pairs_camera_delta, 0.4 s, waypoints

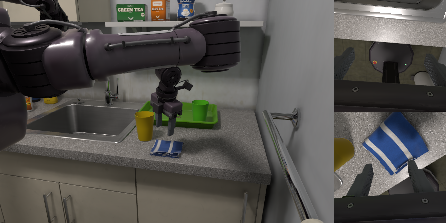R -9 57 874, -6 85 53, 64 43 -63, 54. L -384 -120 913, 0 94 33, 97 8 -22, 110. Camera 441, 0 -94 -33

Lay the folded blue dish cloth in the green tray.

R: position x=+4 y=-7 z=+18 rotation rx=-6.8 ry=-21.1 rz=-12.5 | L: position x=+0 y=+0 z=+0 rotation rx=+0.1 ry=+0.0 rz=-0.1
